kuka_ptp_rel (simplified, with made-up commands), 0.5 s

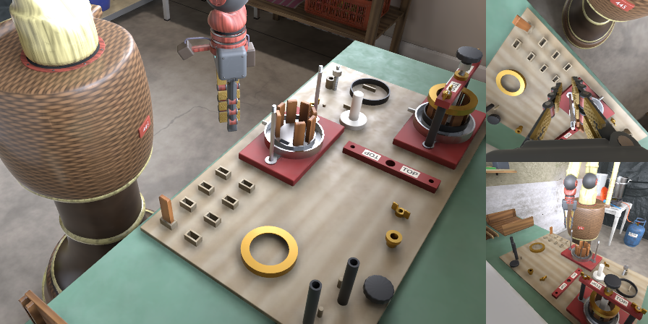R joints 9 1 39 112 1 28 -35, 440 -58 941, 0 1 -100, -43 90 1, 22. Torso joints 265. Camera 663 -780 1530, -19 70 -69, 96 26 0

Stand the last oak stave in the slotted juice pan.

PTP_REL {A1 16.34, A2 0.40, A3 2.32, A4 1.53, A5 0.19, A6 -4.29, A7 11.65}
